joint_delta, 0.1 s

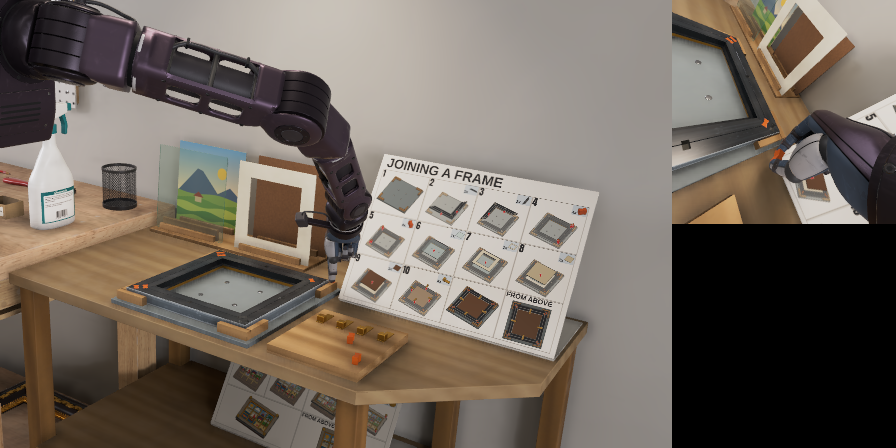R joints 72 54 -117 67 -40 18 122, 532 -318 57, -1 0 -100, 84 54 0, 3, tips 14 29 104, 14 49 105, 5 38 53, -8 35 47, -18 35 42. Torso joints 831. Base. Camera -679 -1005 585, 83 47 -29, 51 -86 6

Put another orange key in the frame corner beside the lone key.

R465405573380516594413497t501509497i501490496m500500500r500500500l500500500 B500500500
